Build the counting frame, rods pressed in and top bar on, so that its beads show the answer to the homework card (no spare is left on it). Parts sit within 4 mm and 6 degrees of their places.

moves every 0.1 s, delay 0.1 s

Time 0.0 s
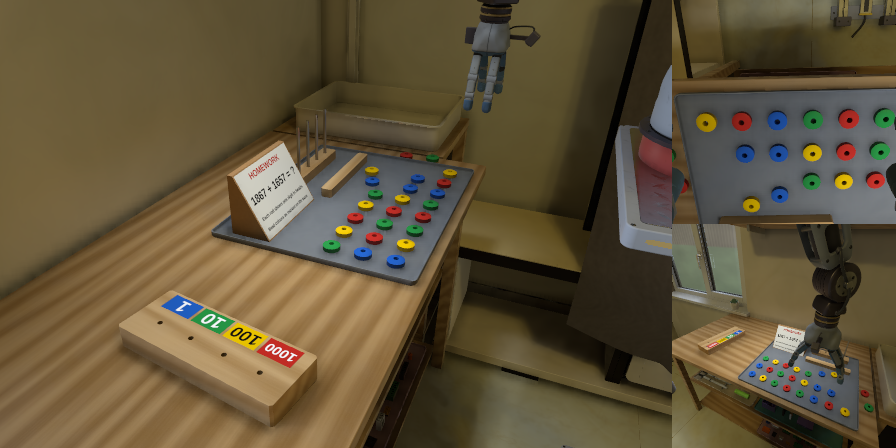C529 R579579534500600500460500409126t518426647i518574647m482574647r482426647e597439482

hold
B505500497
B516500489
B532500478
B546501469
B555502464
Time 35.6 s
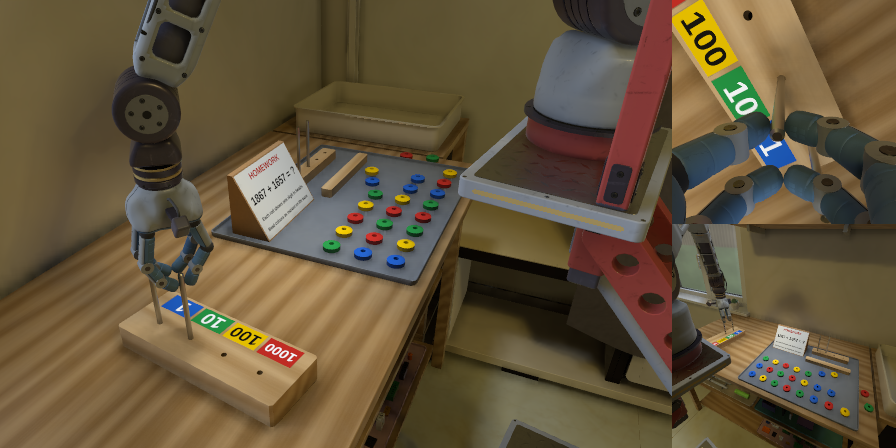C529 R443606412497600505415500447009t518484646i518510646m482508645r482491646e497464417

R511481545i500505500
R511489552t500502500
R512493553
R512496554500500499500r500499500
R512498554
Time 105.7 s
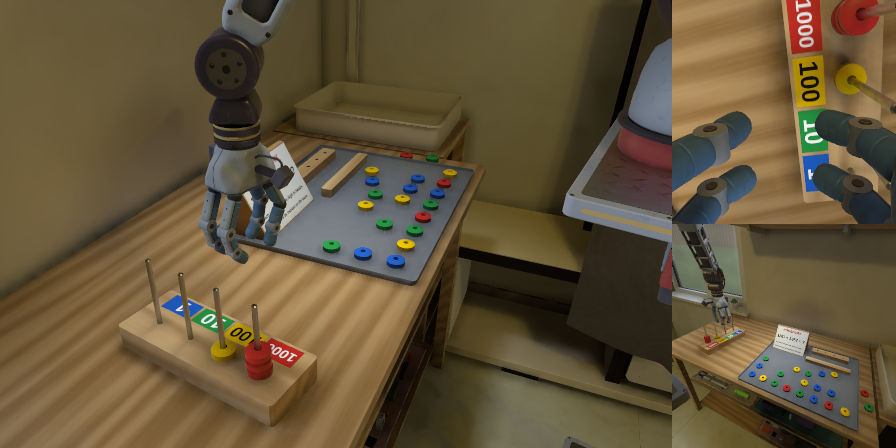C529 R470598419499600500439499421037t519474646i518526647m482526646r482474647e526459420

R523512552
R523513551
R523514550
R523515550
R523515551
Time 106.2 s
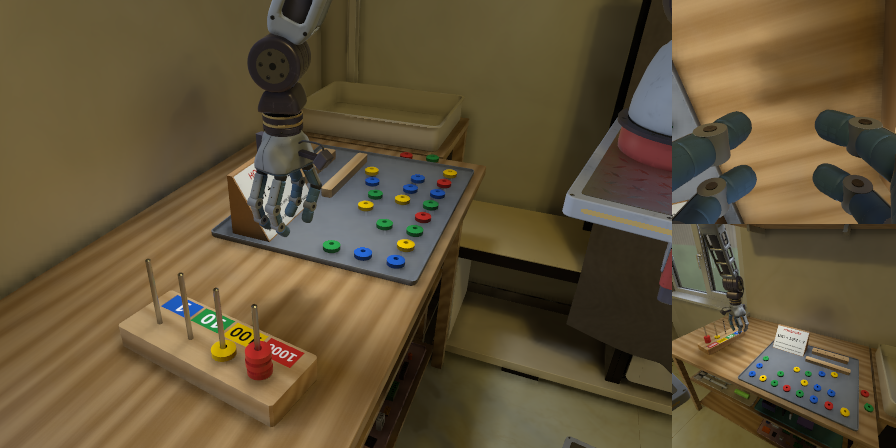C529 R482605447500600500439500421037t519474646i518526647m482526646r482474647e528459438

R523515551
R523515550
R522515550
R522515551
R522515551
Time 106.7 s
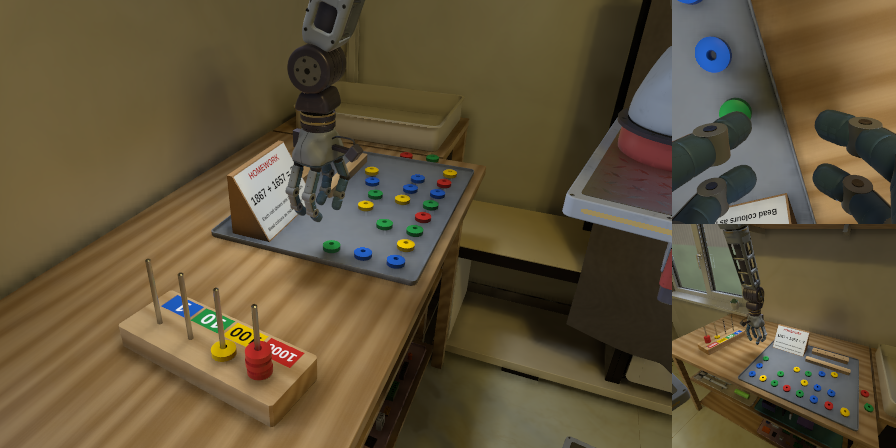C529 R494613474500600500439500421037t519474646i518526647m482526646r482474647e531464458

R523515550
R522514551
R522514551
R523515551
R523516550
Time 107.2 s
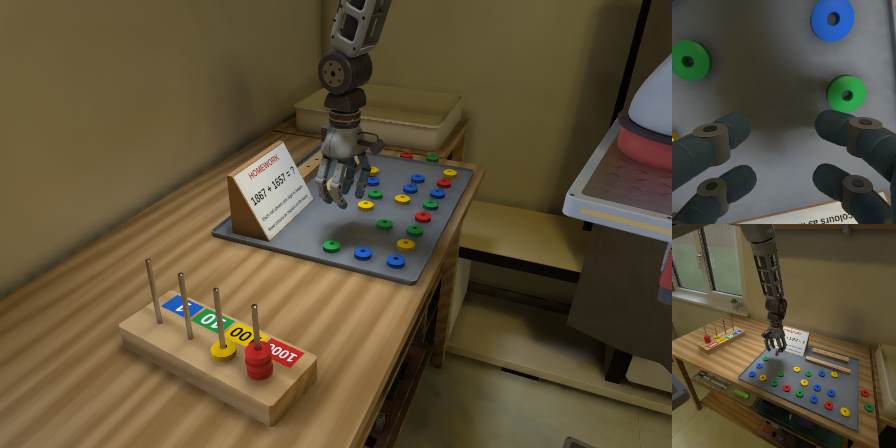C529 R506621501500600500439500421037t519474646i518526647m482526646r482474647e538472478

R522516550
R521516547
R517514538
R511511526
R506506513
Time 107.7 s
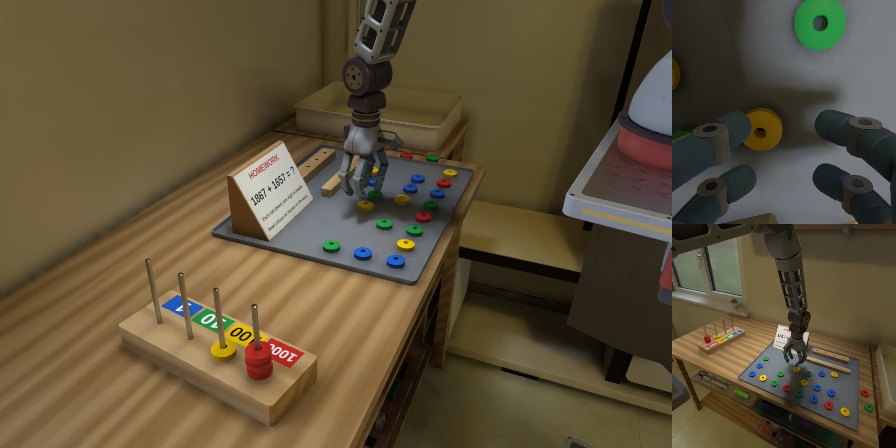C529 R517629526500600500438500421037t519474646i518526647m482526646r482474647e547482494

R502502505
hold
hold
R499509499i500498500m500499500r500502500
R499519499t500504500i500495500m500496500r500505500
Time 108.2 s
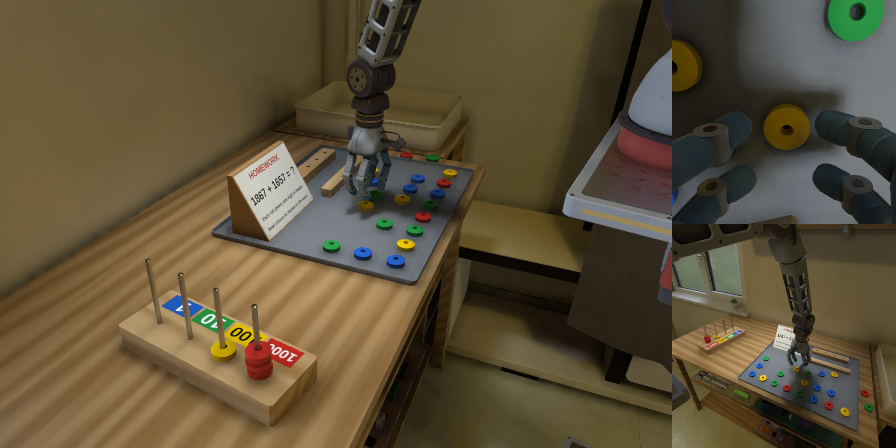C529 R519630529500600500439500421037t519474646i518526647m482526646r482474647e549484496

R499522499r500505500
R499518500t500504500i500495500m500496500r500505500
R499512500t500504500i500495500m500496500r500505500
R500508500t500504500i500495500m500496500r500505500
R500503501t500504500i500495500m500496500r500505500
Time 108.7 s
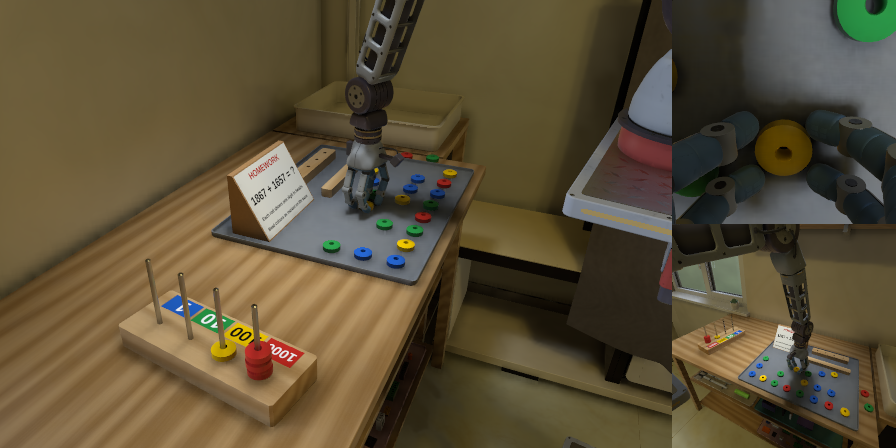C529 R518640529500600500438500421026t519479646i518520647m482521646r482480647e547492497

Rt500504500i500495500m500496500r500505500
Rt499504500i500495500m500496500r500505500
R500499499t499504500i500495500m500496500r500505500
R499491498t500504501i500500499m500496501r500500499
R497483494t500499500i500501499m500496500r500499499
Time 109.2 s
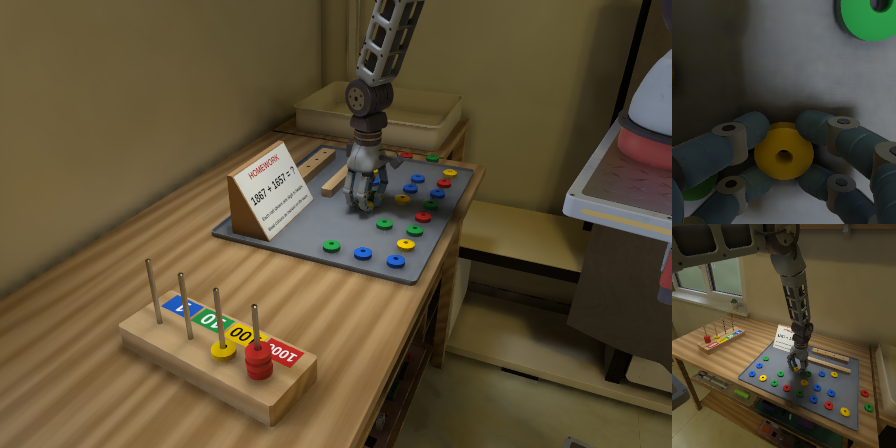C529 R518640529500600500438500421014t518485646i518515647m482515646r482486647e547493497

R491478482t500501499i500495498m500498499r500505498
R486480469t500505497i500487496m500493496r500512496
R480480459t500511496i500483494m500488494r500518494
R478480454t500508497i500488496m500490496r500513496
R477481452
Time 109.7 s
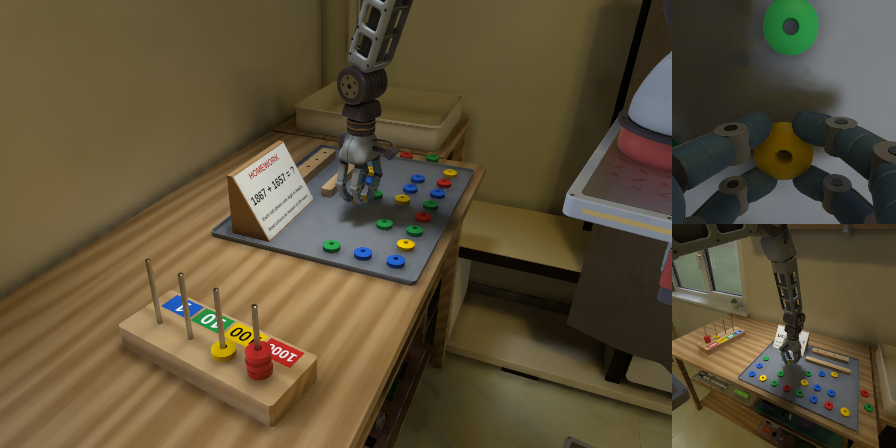C529 R513630517500600501438500421010t519486646i518513646m482512645r482488646e543482489

R478482452i500488496
R477482451r500512495
R477482451
R477484451
R477484452
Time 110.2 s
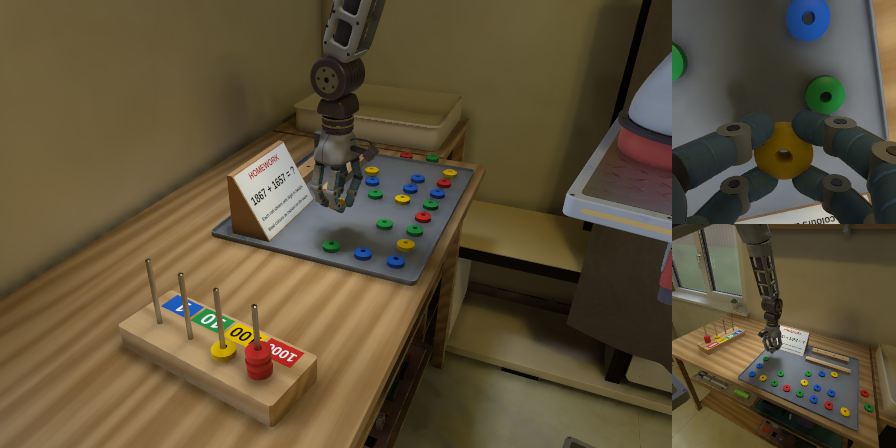C529 R500620491500600501438501421009t519487646i518513647m482513646r482488647e534471471

R476484452
R477484451
R477484451
R477484451
R476485451
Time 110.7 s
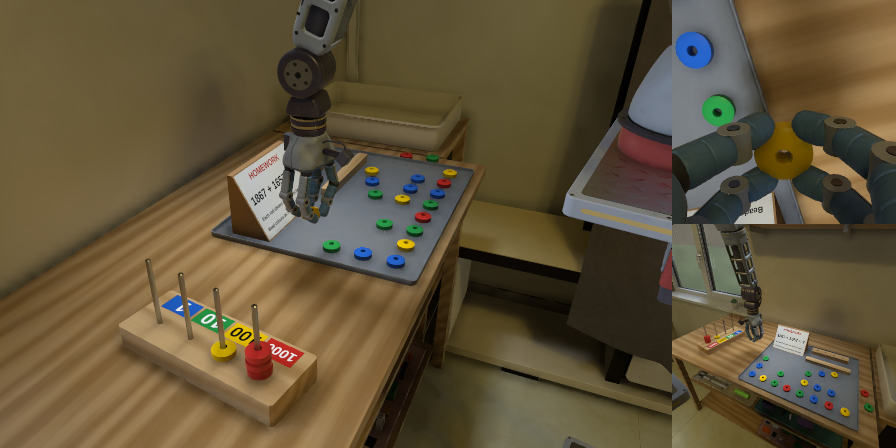C529 R488612465500600501438501421009t519487646i518513647m482513646r482488646e529464451

R476485451
R477486451
R477486451
R477486451
R475485451
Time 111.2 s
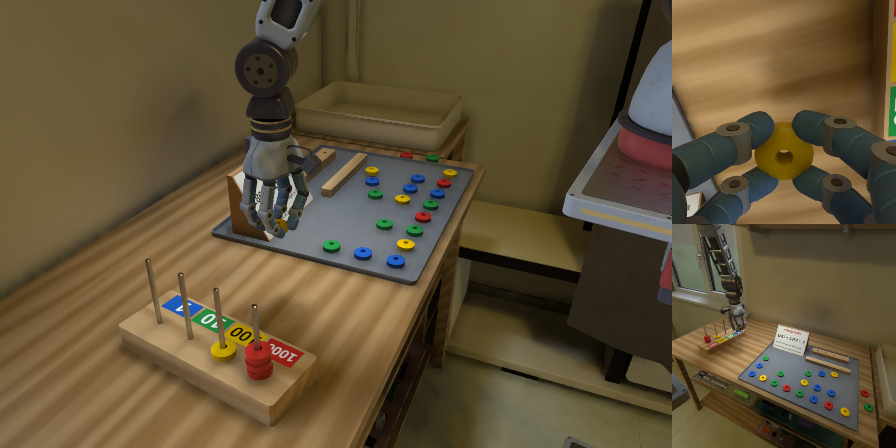C529 R476604439500600500438500421010t519487646i518513647m482513646r482488646e526461432

R476486451
R476487451
R477488451
R478488453
R482491463
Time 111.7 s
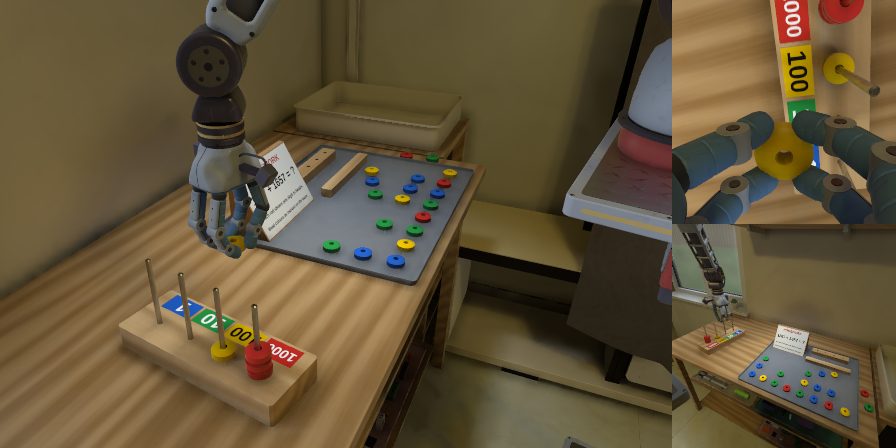C529 R463596413500600500439500421010t519487646i518513647m482513646r482488646e525462416

R487494474
R493497486
hold
hold
hold
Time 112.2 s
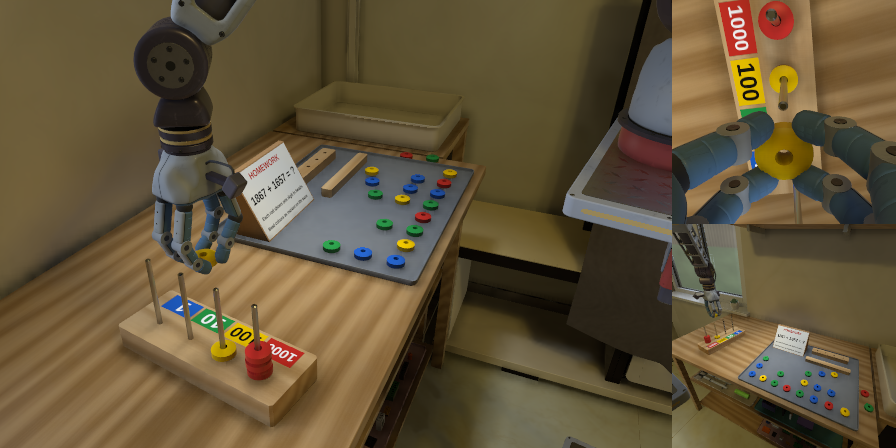C529 R457593400500600500438500421010t519487646i518513647m482513646r482488646e524464409

R506509496
R511517492
R509519493
R504516497
R501514500
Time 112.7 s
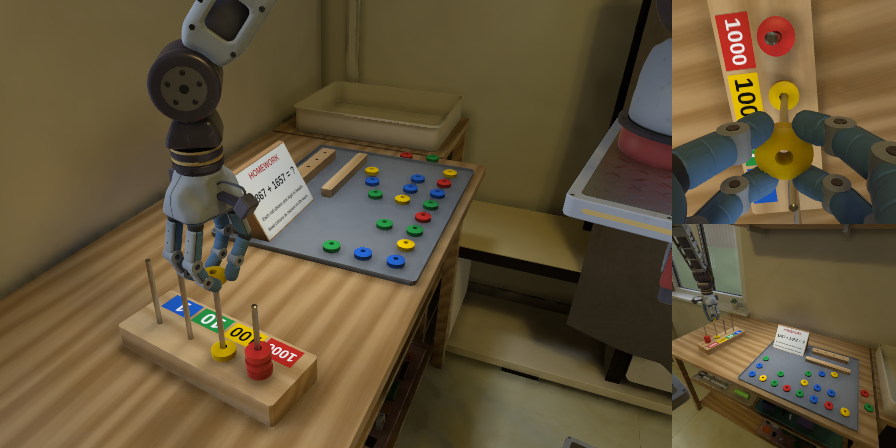C529 R460600398500600500439500421010t519487646i518513647m482513646r482488646e524466407

R500511500
Rt499506498i501488495m501490496r501512495
R500502500i501488495m501490496r501512495
Ri501488495m501490496r501512495
Ri501488495m501490496r501512495
